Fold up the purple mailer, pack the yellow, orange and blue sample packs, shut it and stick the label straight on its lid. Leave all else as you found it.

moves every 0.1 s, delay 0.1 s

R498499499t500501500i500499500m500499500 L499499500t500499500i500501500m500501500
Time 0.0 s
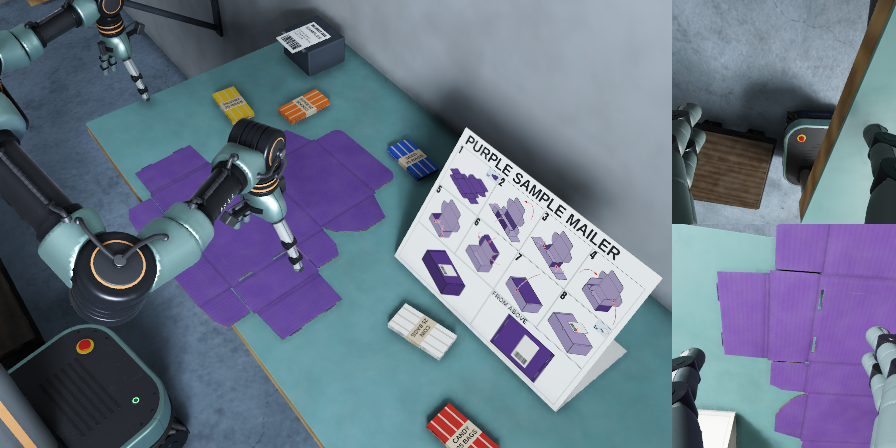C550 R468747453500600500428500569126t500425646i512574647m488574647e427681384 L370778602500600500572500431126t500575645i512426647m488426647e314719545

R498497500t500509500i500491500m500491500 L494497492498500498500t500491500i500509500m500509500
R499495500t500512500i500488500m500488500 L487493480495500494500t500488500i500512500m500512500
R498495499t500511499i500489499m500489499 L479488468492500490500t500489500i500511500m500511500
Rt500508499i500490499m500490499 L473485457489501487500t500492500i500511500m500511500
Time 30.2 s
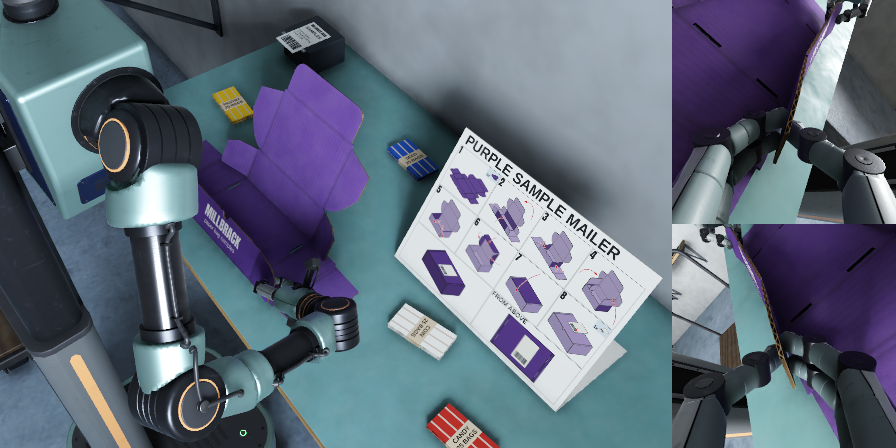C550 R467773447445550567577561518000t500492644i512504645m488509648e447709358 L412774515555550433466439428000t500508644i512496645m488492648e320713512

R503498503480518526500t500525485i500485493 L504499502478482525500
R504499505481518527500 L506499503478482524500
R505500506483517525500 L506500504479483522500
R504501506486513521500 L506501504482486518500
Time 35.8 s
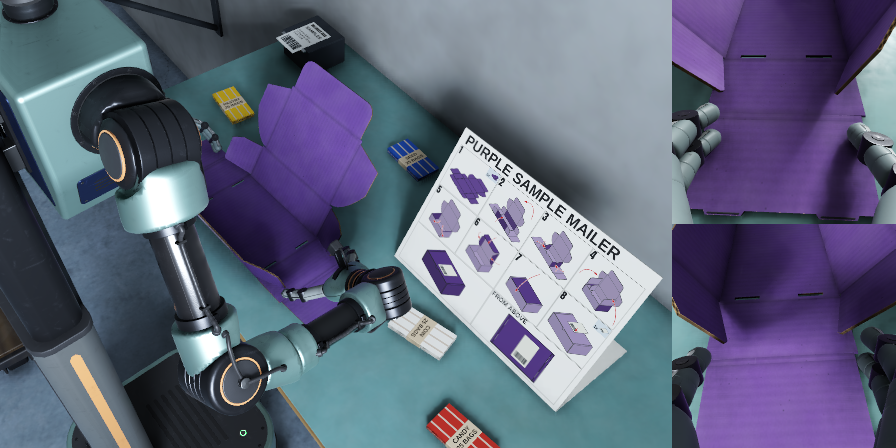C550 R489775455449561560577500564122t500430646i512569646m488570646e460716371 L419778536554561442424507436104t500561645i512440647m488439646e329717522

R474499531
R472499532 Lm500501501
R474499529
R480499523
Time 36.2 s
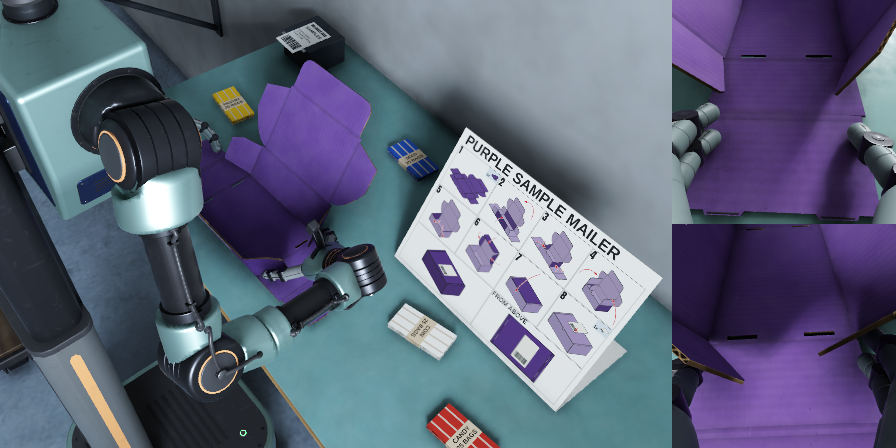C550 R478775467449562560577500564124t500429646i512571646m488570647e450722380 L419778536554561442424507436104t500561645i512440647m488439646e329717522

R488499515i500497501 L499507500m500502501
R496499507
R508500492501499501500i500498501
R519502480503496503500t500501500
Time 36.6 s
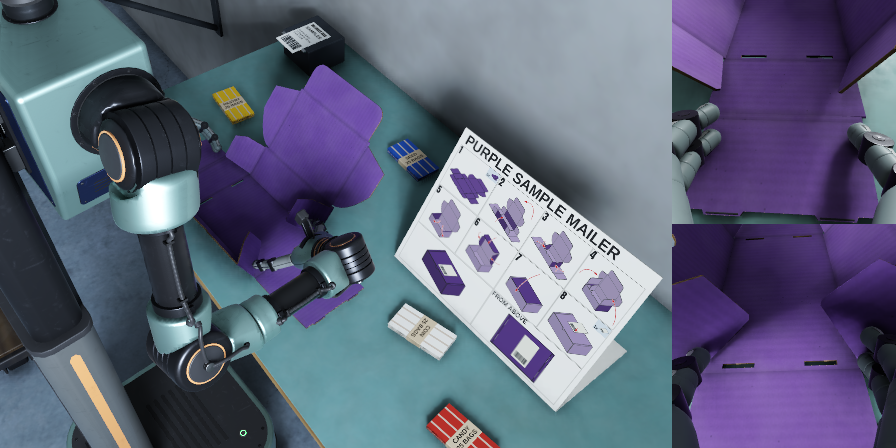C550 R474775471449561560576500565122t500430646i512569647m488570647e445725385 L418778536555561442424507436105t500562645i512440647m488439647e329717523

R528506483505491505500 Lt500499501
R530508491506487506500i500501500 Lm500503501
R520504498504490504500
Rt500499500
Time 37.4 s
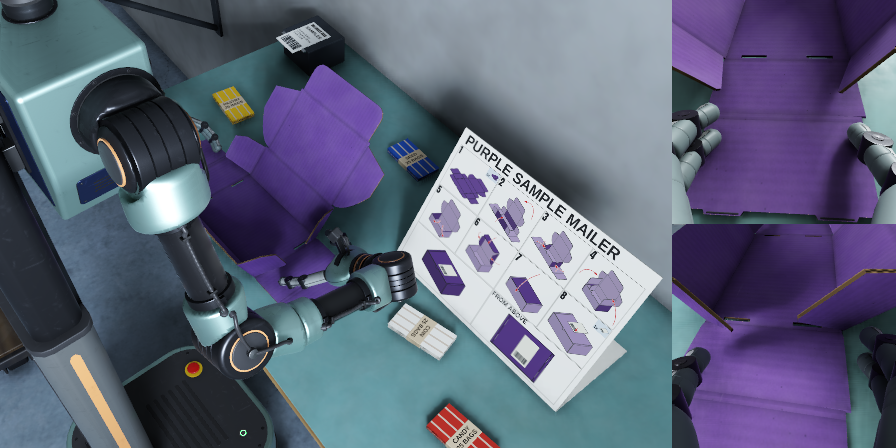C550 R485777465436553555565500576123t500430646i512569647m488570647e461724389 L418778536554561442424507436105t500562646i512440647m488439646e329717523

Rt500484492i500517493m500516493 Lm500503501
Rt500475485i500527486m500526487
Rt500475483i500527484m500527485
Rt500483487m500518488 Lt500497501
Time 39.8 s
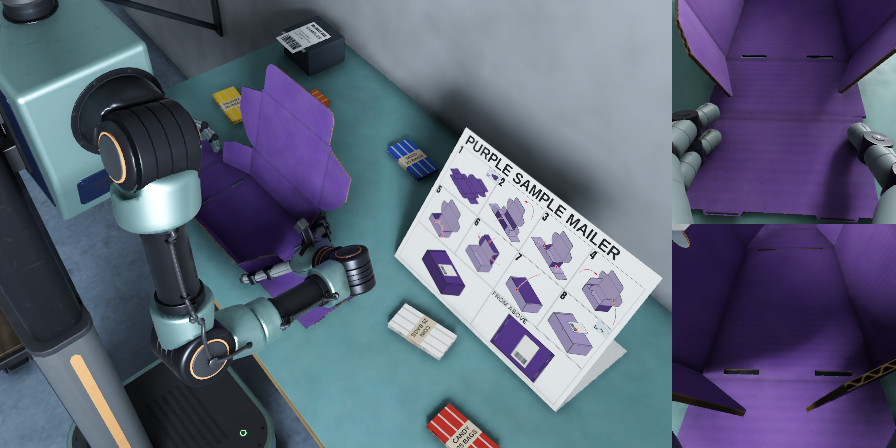C550 R471777472443553563574500567126t500398626i512603628m488602629e446725388 L418778536554561442424507436105t500562645i512440647m488439647e329717523

R495500505500504500500t500511510m500487508 Lt500495501
R498499503t500503502i500498502m500499501
R500499503i500497503m500502499 Lm500507501
R501499504t500503502i500489507m500498502
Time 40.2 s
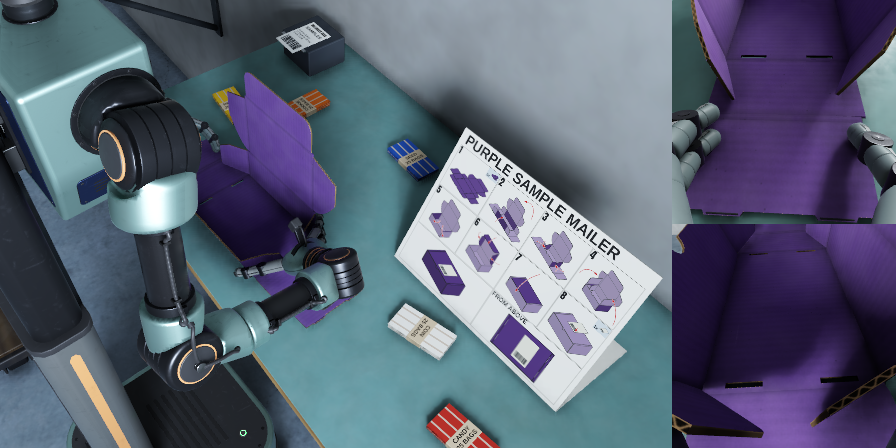C550 R469777474447553566578499563126t500403630i512602629m488596633e442725386 L418778536554561442424507436105t500561646i512440647m488439646e329717523

Rm500495503
R500499502i500491505 Lm500507501
R500499502i500496502
Rt500503502m500499500 L499506499t500493500i500503500m500509501
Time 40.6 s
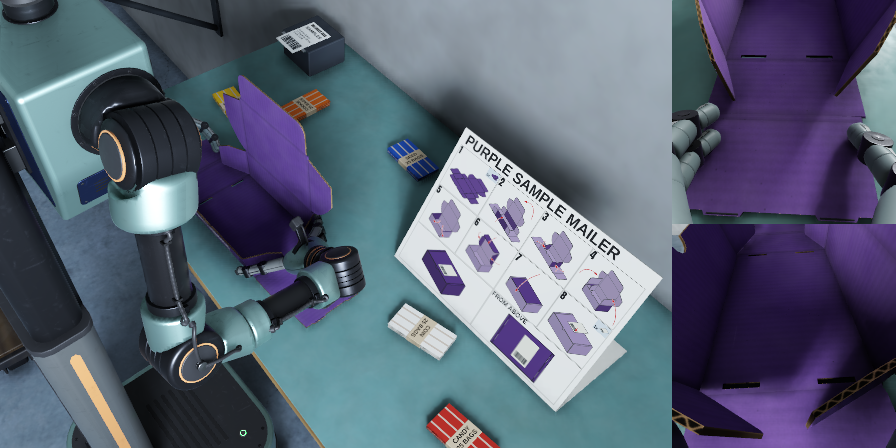C550 R470777474447553566578500563126t500404631i512594633m488593635e442725386 L418778536554561442424507436105t500561645i512440647m488439646e329717523

Rt500504503i500498502m500499501 L499501499t500494501m500506501
Rm500499501 L500495499t500486501i500509501m500512502
Ri500497502 L505490497498500503500t500479501i500515501m500518502
Rm500499500 L509489495496501505500t500481500i500515501m500516501
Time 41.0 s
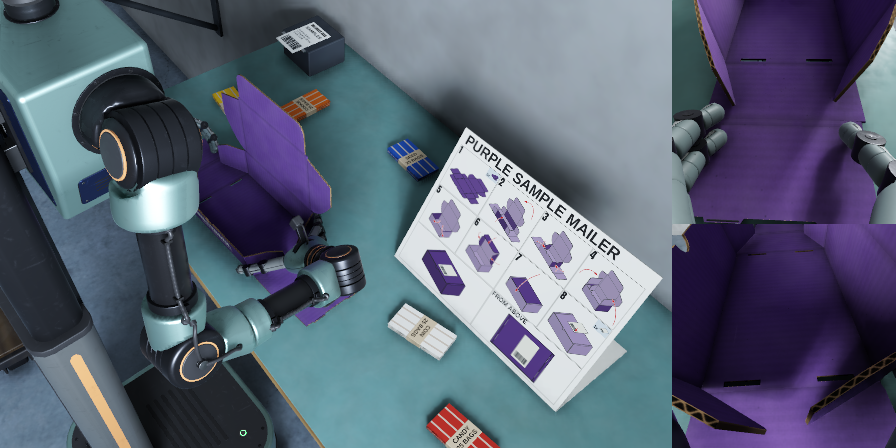C550 R470777475446553566577500563126t500407633i512593634m488592636e442725387 L419777535553561442424504435081t500548646i512449648m488450648e328717523

Rt500503502i500495503m500497501 L507493496497501504500t500488499i500511500m500511500
Rm500497501 Lt500516499i500490499m500489499
Rt500503502i500495502m500497501 Li500485499m500486499
Rt500504503i500495503m500497501 Li500484498
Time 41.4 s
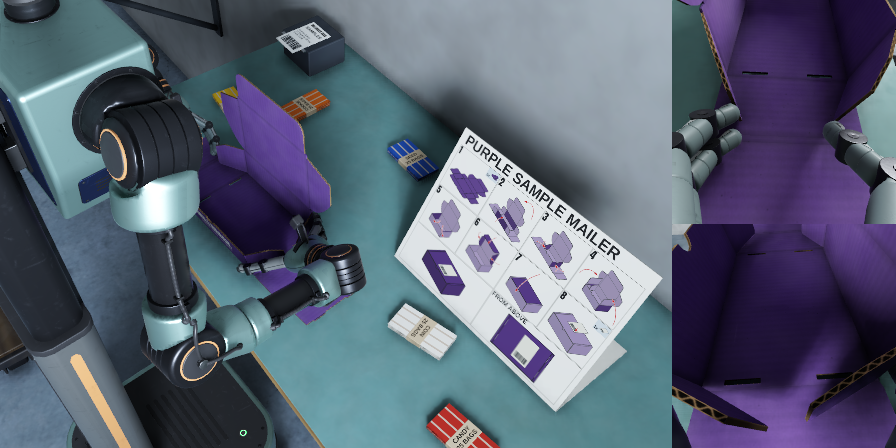C550 R470777475446553566577500563126t500408634i512591635m488589637e442725387 L421775534550562439423500436077t500547646i512452648m488452648e331718523

Rt500505503i500495503m500497502 Li500495499
Rm500496502
Rm500494503 Li500502500
Rt500504502i500496502m500493503
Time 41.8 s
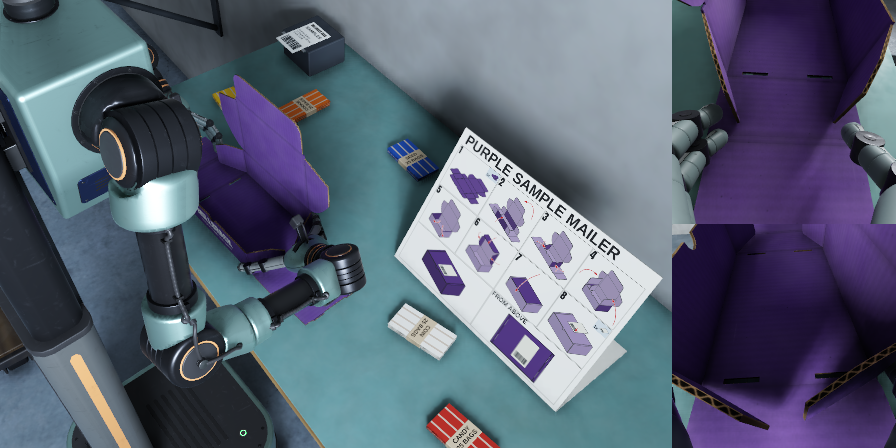C550 R470777475446553566577500563126t500411636i512588637m488586638e442725387 L421775534550562439423500436095t500556646i512443646m488445647e331718523

R499501499t500504503i500496502m500493504 L500500499
Rt500504503i500496502m500493504
Rt500505503m500492504
Rt500504502m500491504
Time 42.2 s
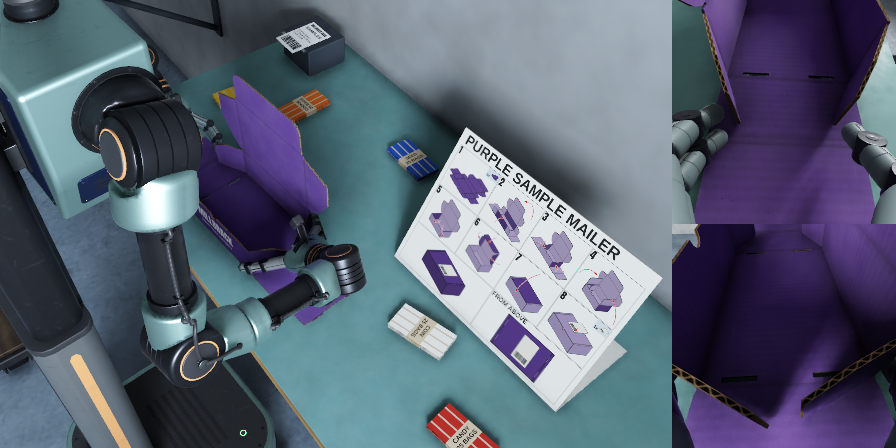C550 R470777475446553566577499563126t500412637i512586638m488584639e442725387 L421775534550562439423500436095t500557646i512444646m488445647e331718522

Rt500502501i500499501m500494503
Rt500500501i500501500m500497502
Rt500499500m500499501
R497500501i500501499m500500501 L497500501 B500498500
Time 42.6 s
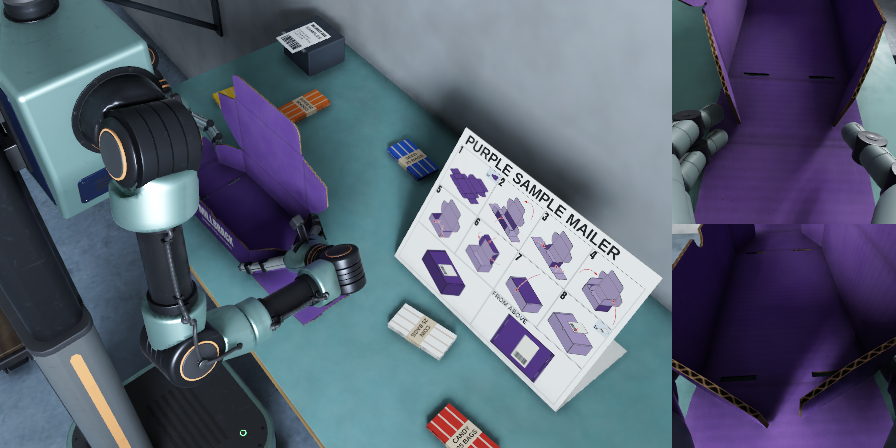C550 R470777475447553566577499563126t500412637i512587638m488584640e442725387 L421775534550562439423500436095t500557646i512444646m488445647e331718522

R495500504i500497502 L495500504 B500495500
R494500506m500501500 L494499506 B500492500
R495500505i500498502 L495499505 B500491500
R496500504i500499501 L496499503 B500492500
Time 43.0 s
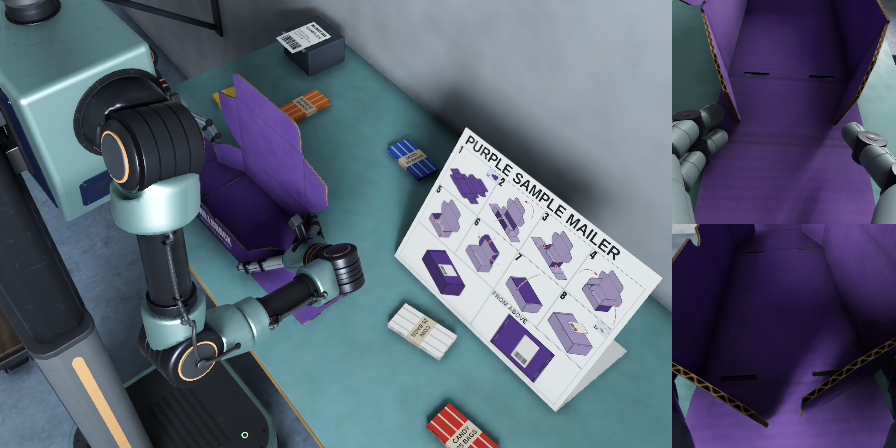C550 R469777475447553566577500563126t500411637i512587638m488585640e442726387 L421775535550562439423500436095t500557646i512444646m488445647e331717523

Rt500500501m500502498 L498499501
Rt500500501
Rt500501500
Rt500501500
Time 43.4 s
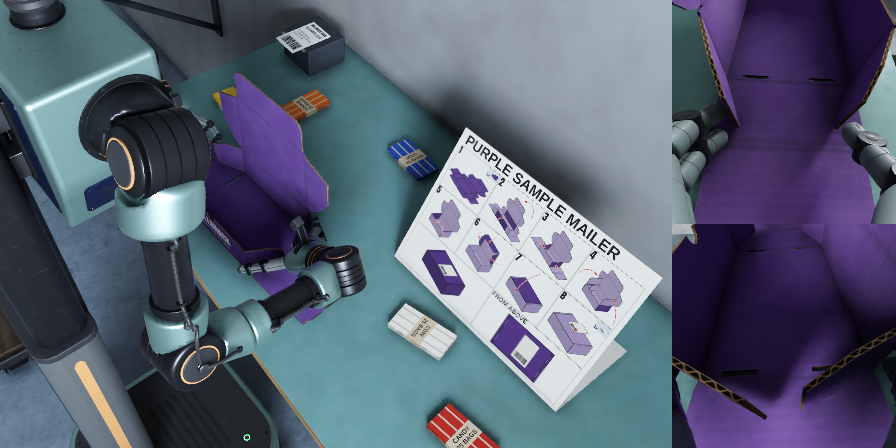C550 R470777474446553566577500563126t500410637i512587638m488587638e442726387 L421775534550562439423500436095t500557646i512444646m488445647e332716522

hold
R500499499
hold
Ri500499500
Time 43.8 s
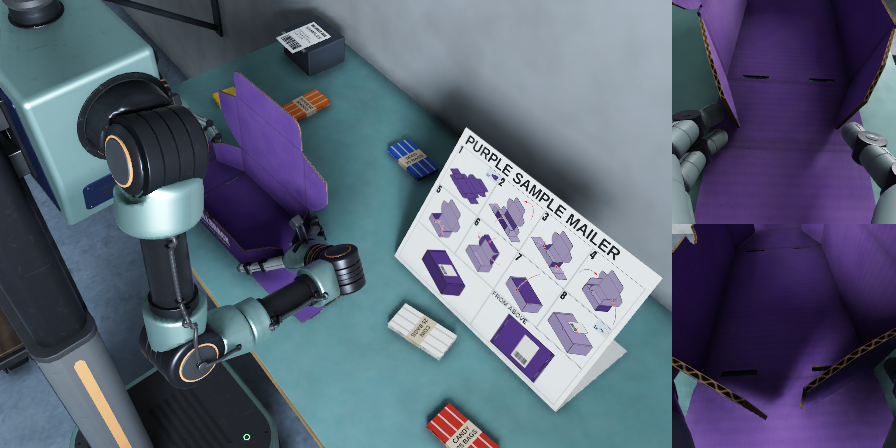C550 R470777475446553566577500563126t500411636i512587638m488587638e442726387 L421775534550562439423500436095t500557646i512444646m488445647e332716522

hold
hold
L508499487
R500499499i500500501 L517499473500499500500
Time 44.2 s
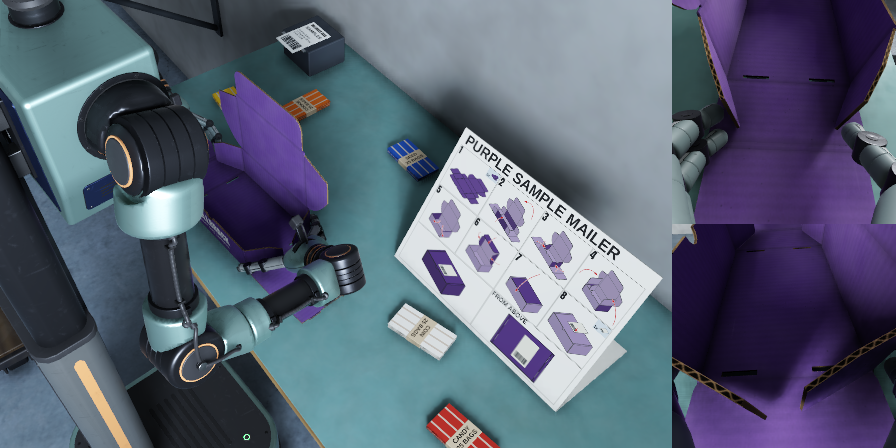C550 R469777475446553566577500563126t500410636i512587638m488587638e442726387 L421775534550562439423500436095t500557646i512444646m488445647e332716522

Ri500500501 L523499466
R500499498t500499499i500500499m500501499 L526499464
Rt500498498i500501498m500503498 L527499464t500499500
Rt500497497i500501498m500504497 L528499465t500504500i500497501m500495500
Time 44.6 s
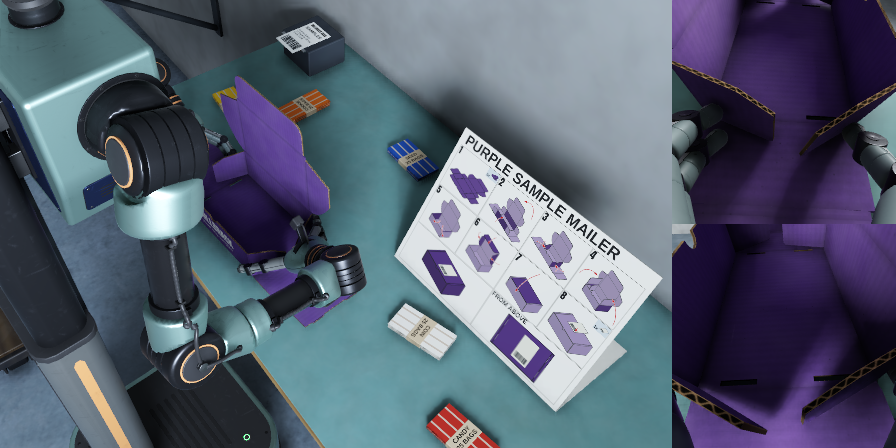C550 R470777474446553566577500564126t500408634i512590636m488588637e442726387 L432775520551562440424500435097t500557645i512441646m488445647e338722510

Rt500501501i500501500m500503498 L526498469t500505500i500499501m500494499
Rt500503502m500501499 L524498471t500503501i500501502m500495500
Rt500508507i500497503m500496503 L519498478
R491501512499504500500i500495503 Lt500494503
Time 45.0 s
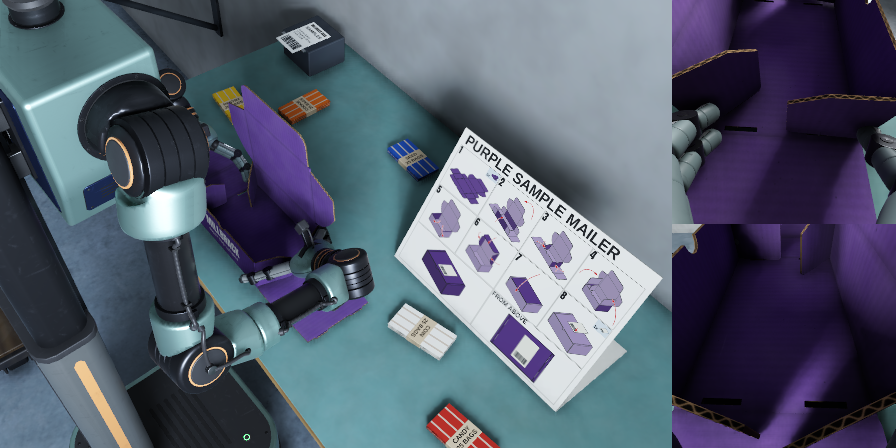C550 R472777471443552564574500567126t500398625i512594634m488591635e445726385 L438775511547564439421500439113t500571643i512442647m488439647e348726498

Rm500497502 Lt500488504
L508498492t500486504i500495499
L501498500t500484505i500494499
L492498511498493498500t500487504i500498499m500502500
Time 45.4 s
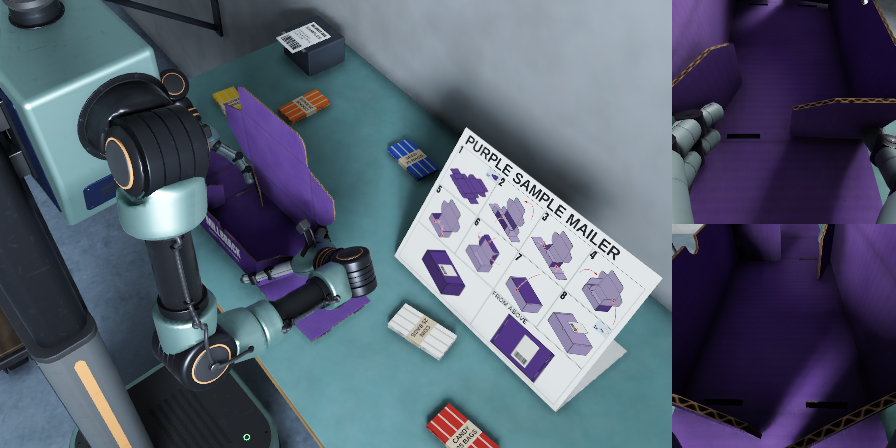C550 R472777472442552563573500568126t500398625i512592635m488587638e446726386 L438775511546563437420500441114t500572643i512443648m488439647e350727498

L481498525498493498500t500486504i500502500m500504501
L473498535498494497500t500484502i500508500m500508501
Rt500504503i500495503 L470497541497495494500t500482501i500513501m500513501
Rm500498501 L473496545497497490500t500482500i500514501m500514501
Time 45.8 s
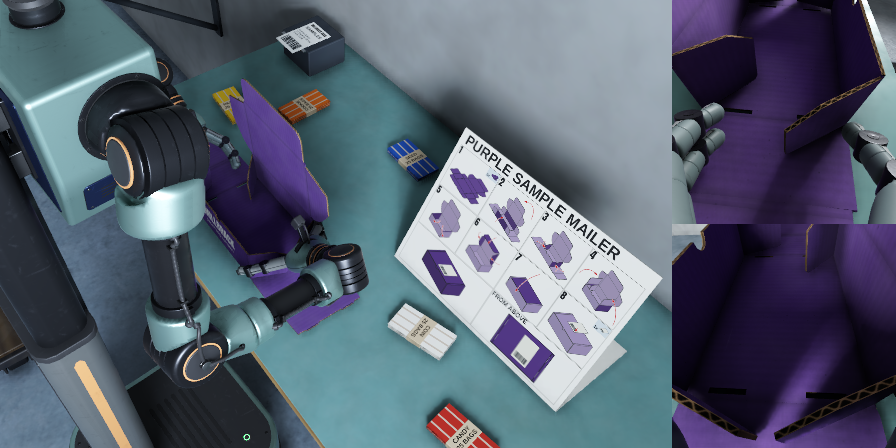C550 R470777475445553565576500564126t500404631i512590635m488587638e443726388 L430774523552559438423502437093t500555647i512446648m488444648e340723510

Ri500496503 L476495549497497486500t500507499i500497499m500498499
L481495548497497483500t500509499i500496499m500497499
Ri500496503 L481496550497497482500t500510498i500492498m500493498
Ri500495503 L482498547497498483500i500496499m500496499
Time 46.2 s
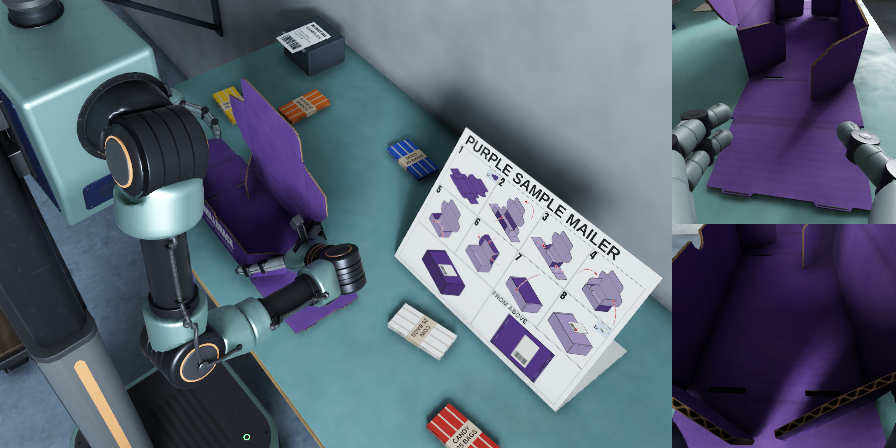C550 R470777475446553565577500563126t500403630i512589637m488586638e442726387 L420772544565543438427515433089t500554647i512449647m488448647e331714527

L484500540497498485500
L489502529498499488500m500499500
L494501514i500499500
L498500503500500498500
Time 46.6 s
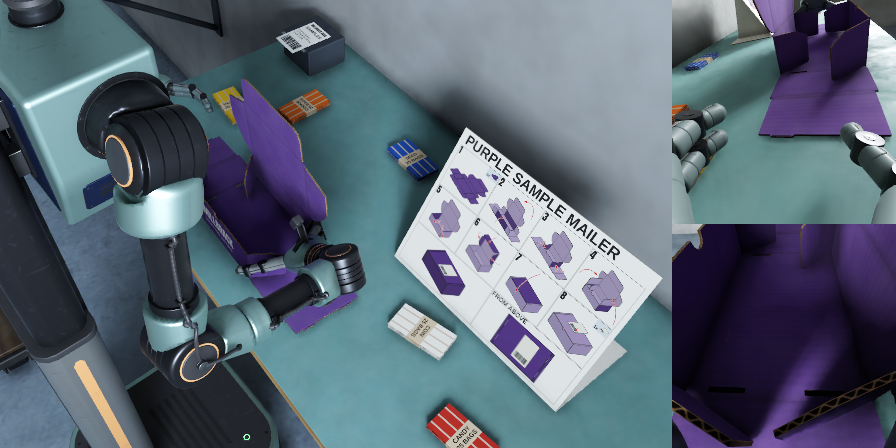C550 R470777475446553565577500563126t500403630i512588637m488586638e442726387 L414772560574526438433527431093t500556645i512446647m488445647e339714536

R499501499
R499502499 L500499498
R499502499
hold
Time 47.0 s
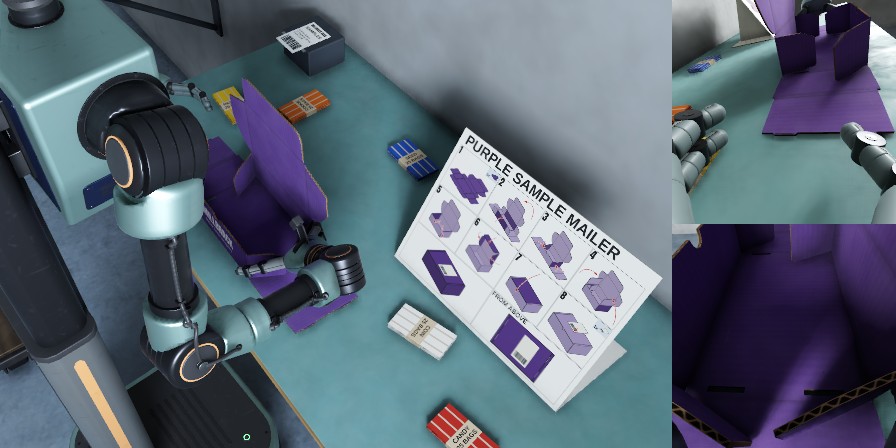C550 R470778475446553566577500563126t500403630i512588637m488586638e442726387 L414772561574526438433527431093t500556645i512445647m488445647e341714537

hold
R499500500 L507500484502502507500
R498499501t500501500i500499500 L514501469503503513500
Rt500499499i500501499m500501499 L516501463504504515500
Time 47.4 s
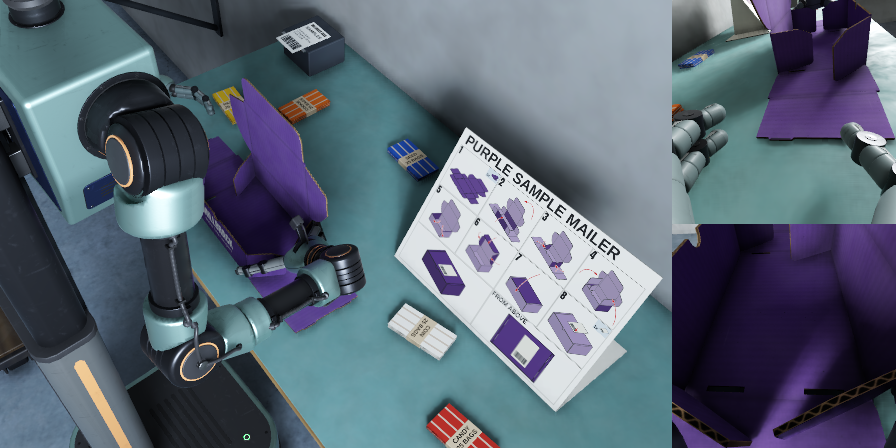C550 R469778475446553565577500563126t500403630i512588637m488586638e442726387 L416773556571532437430524433093t500556645i512445647m488445647e339714536

Rt500498498i500503498m500503498 L516501463504505515500
Rt500496497i500504498m500505497 L517501465504504515500
Ri500504498 L517501465504504515500
Rt500497498 L517501465504505515500
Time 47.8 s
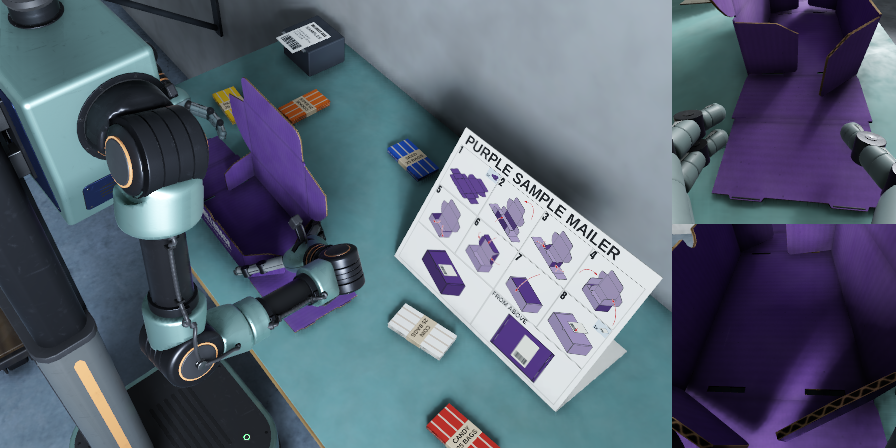C550 R469778475446553565577500563126t500399627i512592635m488589636e442726388 L424774539555553435421509439093t500556645i512445647m488445647e337718525

Ri500502499 L516501467504504514500
Rt500499499 L509500480502502508500
hold
Rm500501500
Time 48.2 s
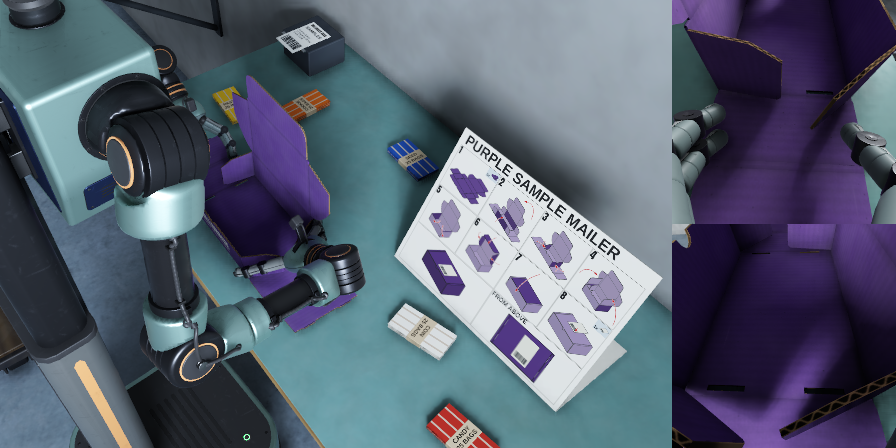C550 R469778475446553566577500563126t500397625i512594634m488590636e442726388 L429775530545561435418500442093t500556645i512445647m488445647e342722518

Rt500501500 L499500500
hold
hold
L505499490501500500500
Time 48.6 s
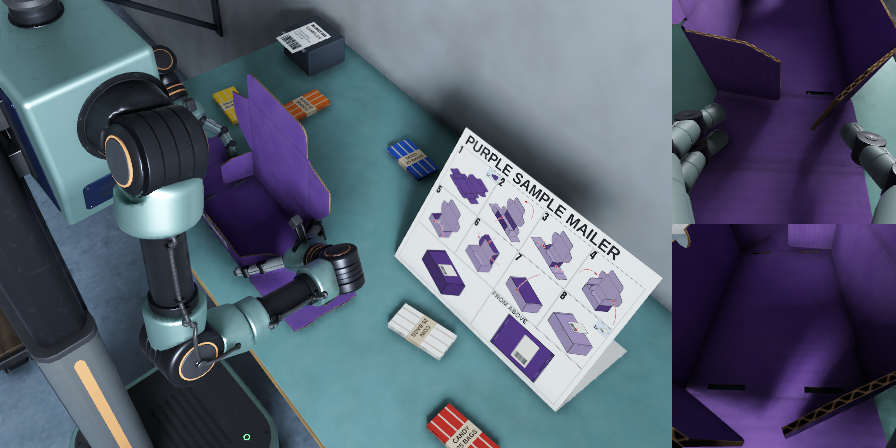C550 R469778475446553565577500563126t500399626i512594634m488591636e442726388 L428775530545561435418500442093t500556645i512445647m488445647e342722518

Ri500499501 L510499480
L513499476
L514499476
L514499477
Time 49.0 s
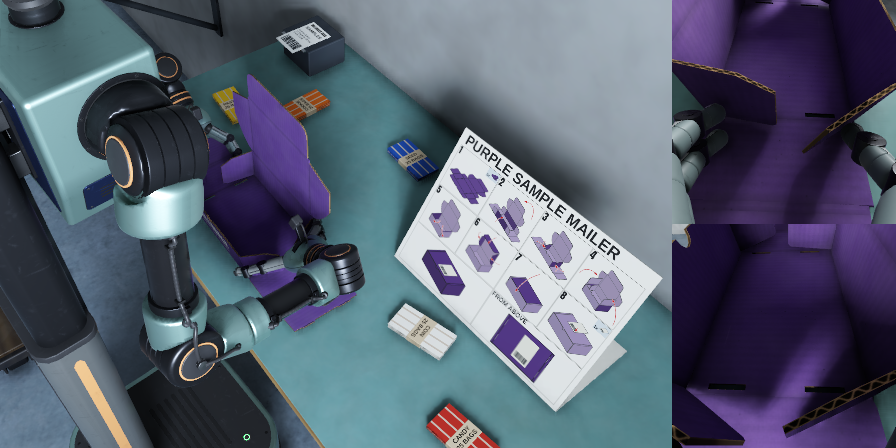C550 R469778475446553565577500563126t500399626i512594634m488591636e442726388 L433775522545562436418500442094t500556645i512445647m488445647e344724512

Ri500498501 L515499478t500503500i500497500m500497500
L516499477
L515499477t500503501i500495500m500497500
Ri500497502 L514499479t500506501i500493500m500496500
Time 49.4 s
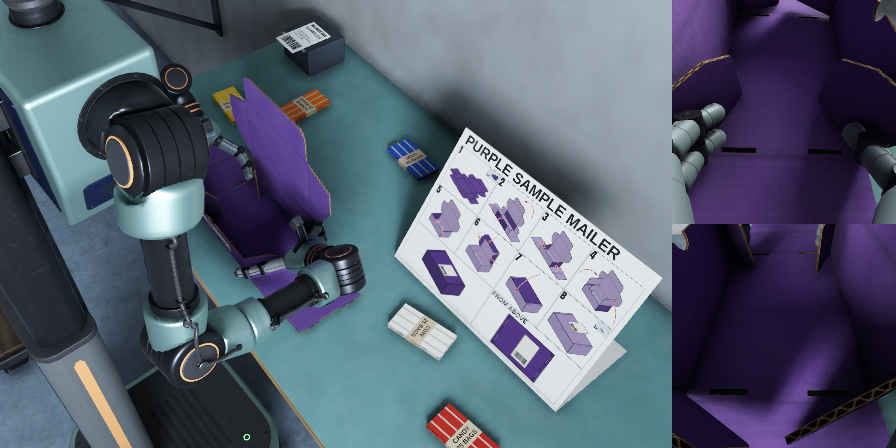C550 R470778475446553566577500563126t500399626i512594633m488591636e442726387 L439775513545562436418500443097t500558645i512444647m488443647e351727503

Rt500499499 L512499482t500506500i500493500
L507499489t500505499i500494499
Li500495499
Rt500499499i500497502
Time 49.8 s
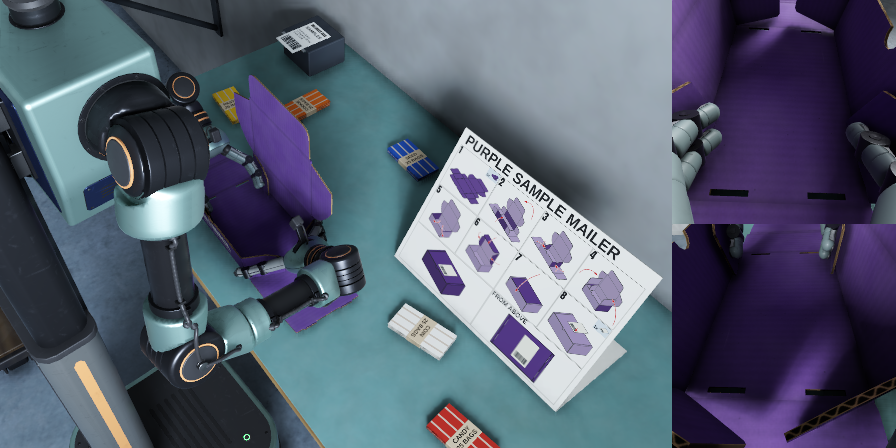C550 R470778475446553566578500563126t500398626i512594634m488591636e442726387 L444775507546562436418500442104t500561646i512440647m488440647e356728495

hold
hold
L492500510t500505499i500495498
Ri500497502 L484499523499500500500
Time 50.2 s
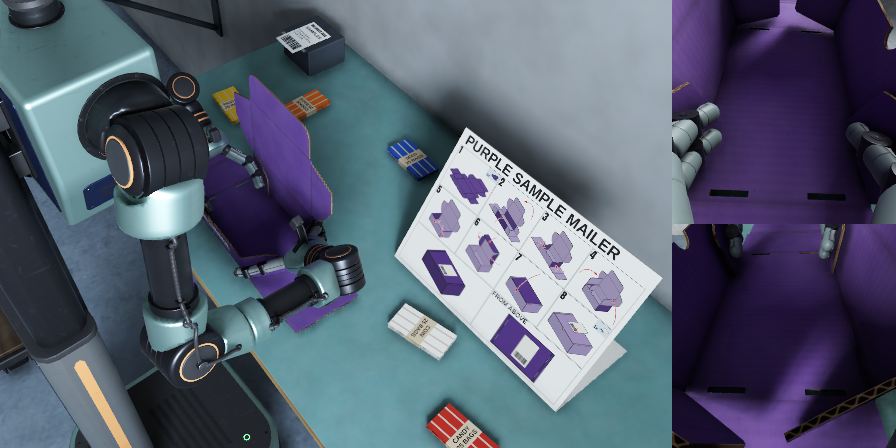C550 R469778475446553566578500563126t500398626i512593634m488591636e442726387 L443775507546561436418500442104t500561646i512440647m488440647e356728495

L477498534499500499500
L473498541498500497500t500496500i500503500m500504500
L474497546497499494500t500493501i500506501m500505500
Rt500499500i500501500 L479495547497498490500i500507501
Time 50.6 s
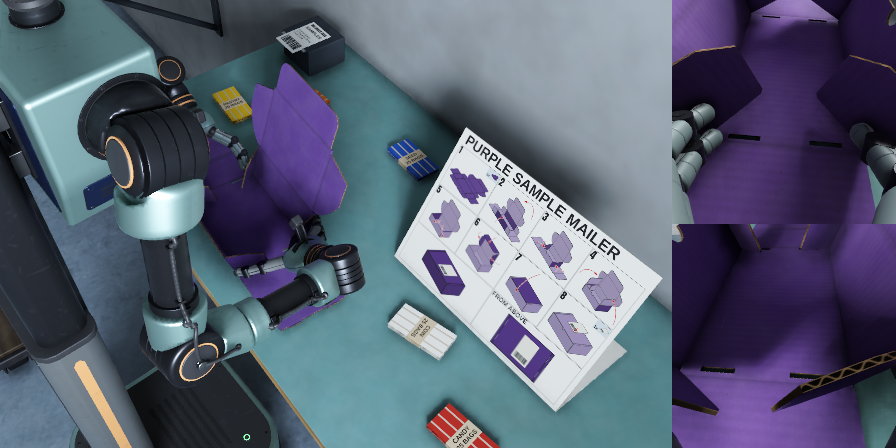C550 R469778475446553566577500563126t500399626i512591635m488591636e442726388 L434774523547559434418501442105t500562645i512438646m488442647e346725510

Ri500502499 L482494548496498486500t500496500i500506500
Rt500504504i500495504m500495504 L484494549496498483500
Rt500512510i500489507m500487509 L485496550496498482500i500502500m500501500
Rt500512510 L486499548495498483500t500499500i500504500m500504500
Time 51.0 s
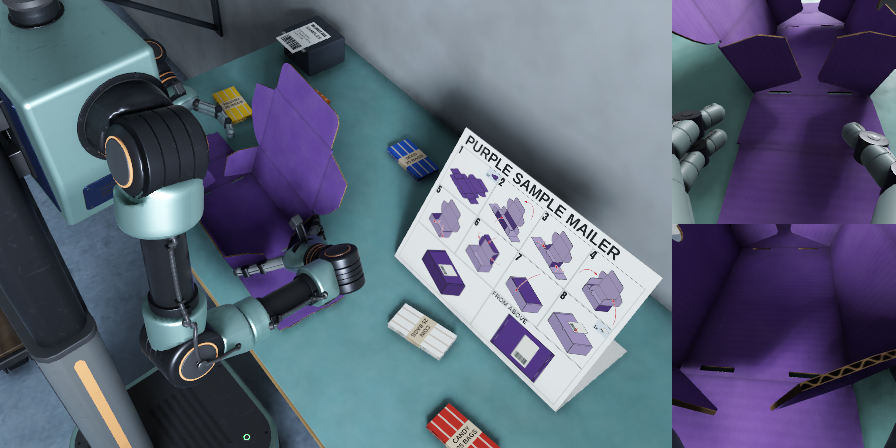C550 R469778475446553566577500563126t500400628i512590637m488589638e442726388 L426772545560543433422515440095t500557646i512445646m488444647e340718527

Rt500500499i500498501m500498501 L488501540496499486500t500490501i500509501m500510501
Rt500497497i500499500m500501498 L491502531497499489500t500499500i500499500m500499500
R500501499t500506503i500492504m500494502 L495502515499499494500m500497500
Rt500509506i500490505m500492504
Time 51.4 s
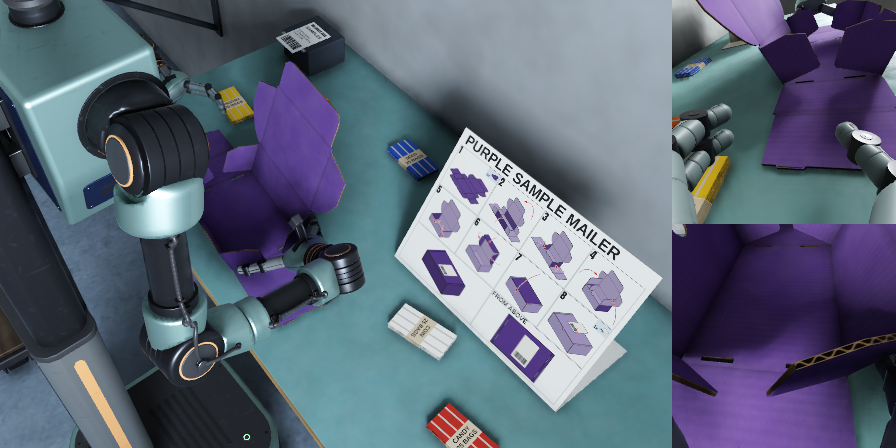C550 R469778475446553565577500563126t500404631i512584640m488582641e442726388 L422772561569526432427527437087t500553646i512448647m488448647e350716539

R499500498t500508506 L499499498500500500500
Rt500502502i500497502m500498502 Lt500501500
R499500499t500506504i500494503m500495503
Rt500506504i500497502m500497501
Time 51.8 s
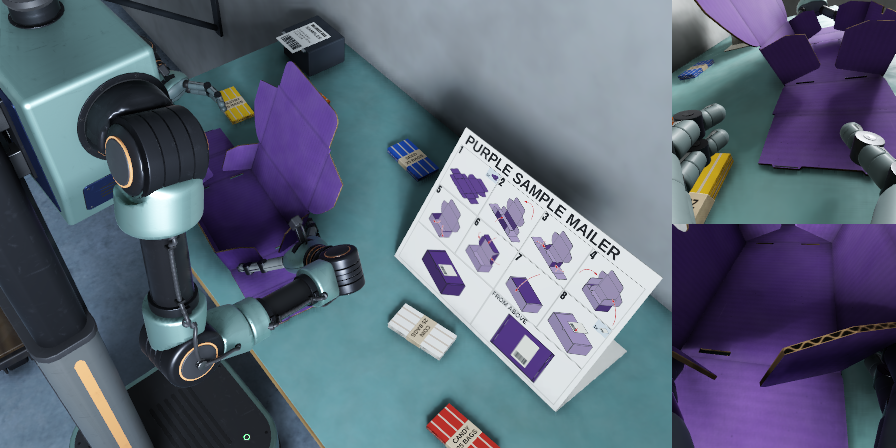C550 R469778475446553565577500563126t500412637i512576645m488575646e442726388 L422772561569526432428527437093t500556646i512445646m488446647e351716540

Ri500495503m500495502 L500500497501501502500t500504500i500496500m500496500
R499498499t500498499i500505499m500505498 L499501487505503509500t500505500i500495500m500494500
R499496498t500488491i500519490m500520490 L498503476509505517500
R498495498t500482486i500527483m500529483 L497504469511507522500
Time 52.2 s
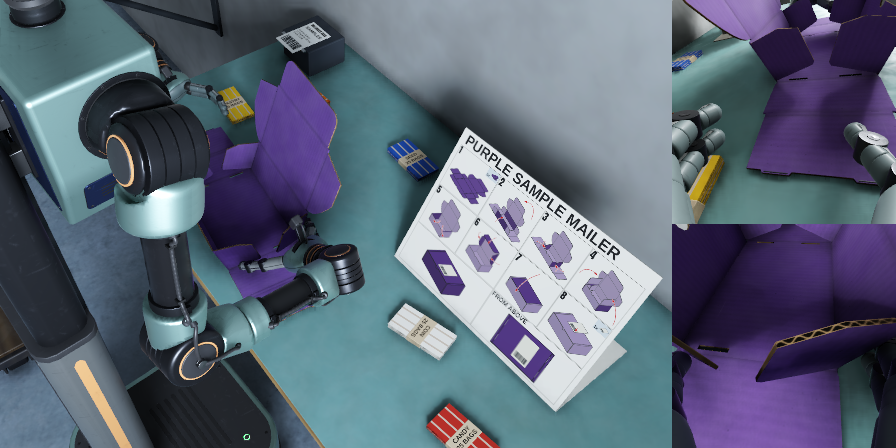C550 R469778475446553565577500563126t500415639i512576646m488575646e441726388 L422773558564535432423523440101t500560646i512441646m488441647e348716538

R497495499t500485488i500523484m500523484 L498505465512508524500
R497497499t500492493i500513490 L500507475510506518500
R497498499 L500510489504503508500
R497499500 L500511498
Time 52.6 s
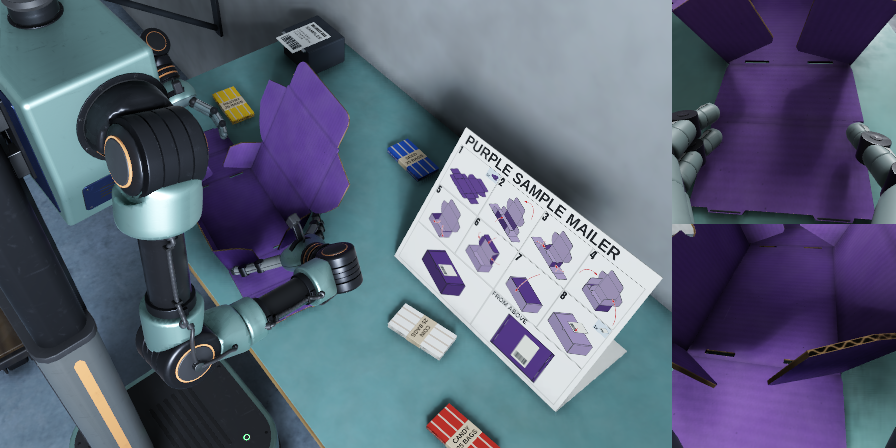C550 R468776475446553566577500563126t500399626i512601630m488601630e441726387 L421777546543561434414507450103t500561646i512441646m488440647e342718531

L500509500500500500500
L498507500
hold
L499507500
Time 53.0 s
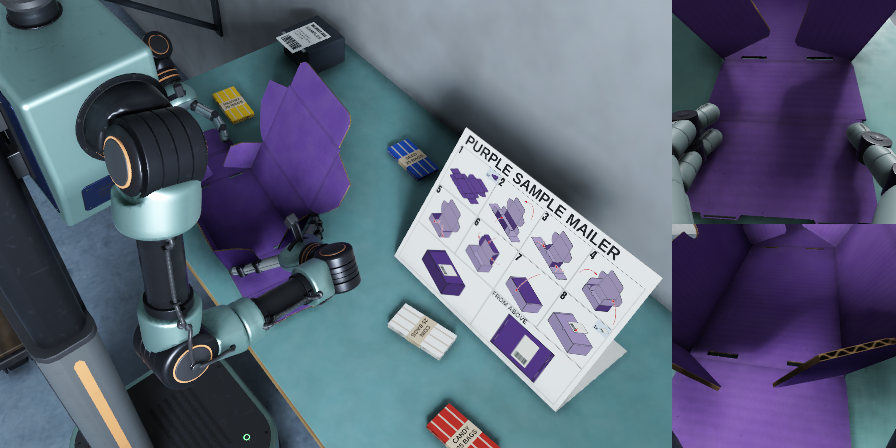C550 R467776475446553566577500563126t500398626i512602629m488600630e440726387 L421778546543561433413507451103t500561645i512441646m488440647e344718530

hold
hold
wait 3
R501499501 Lm500499500
R501499502
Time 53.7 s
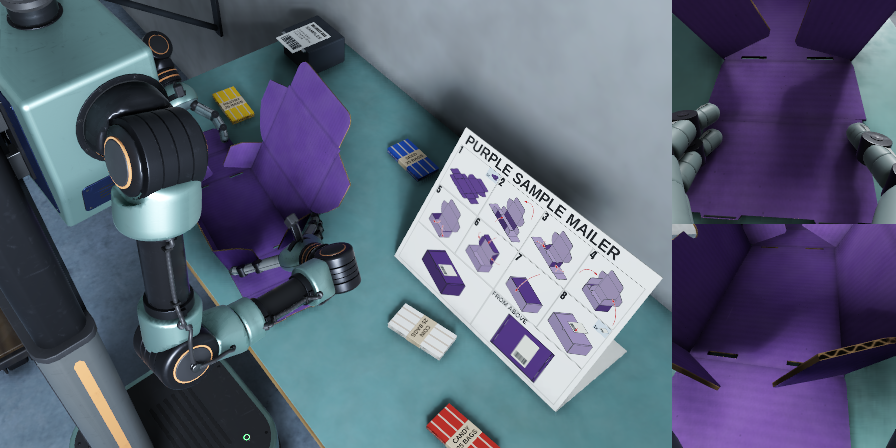C550 R467776475446553566577500563126t500398626i512602629m488600630e440726387 L421778546543561433413507451103t500561645i512441646m488440647e344718530

hold
hold
hold
R497501499500501500500
R494501498
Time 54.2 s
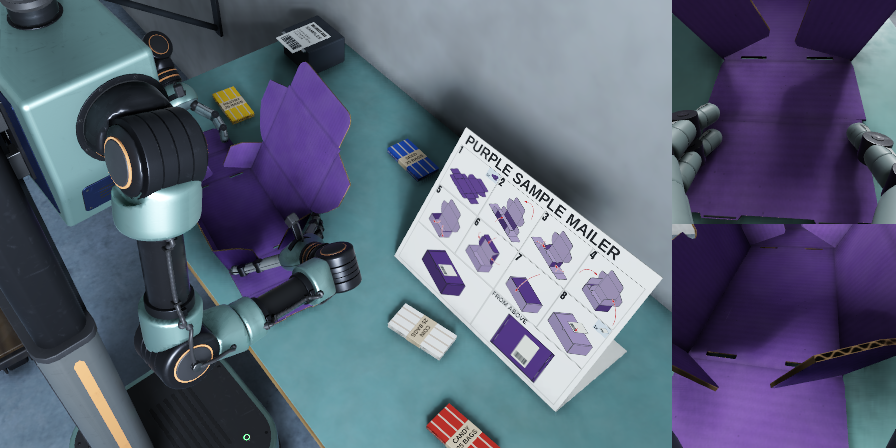C550 R467776475446553566577500563126t500398626i512602629m488600630e439726387 L421778546543561433413507451104t500561645i512441646m488440646e344718530

R492501498500502500500
R491502499500503500500
R490503501500505500500
R490502503500507500500
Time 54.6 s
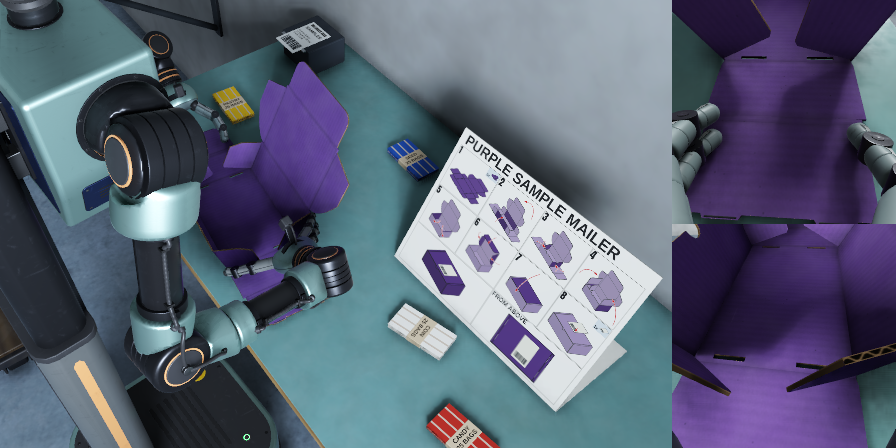C550 R464777474448553567579500561126t500398626i512602629m488600630e436725385 L421778546543561433413507451104t500561645i512441646m488440646e344718530

R490501504500508500500
R491500506500508500500
R493500507500508500500
R495500507500507500500t500504504m500495503
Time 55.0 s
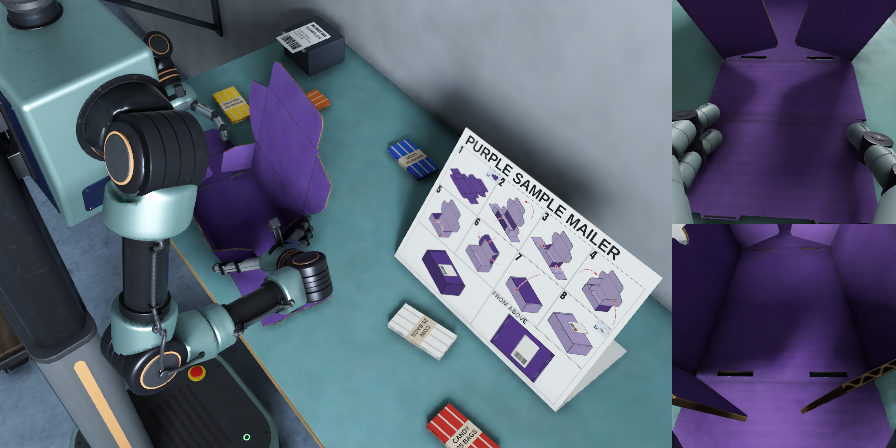C550 R461778476457553573586500551126t500398626i512603628m488600630e428724384 L421778546543561433413507451104t500561645i512441646m488440646e344718531

R497499504500504500500t500512510m500487508
Rt500501500m500487508
R500499502t500498498m500488508
R500499502499500500500t500499499m500495503
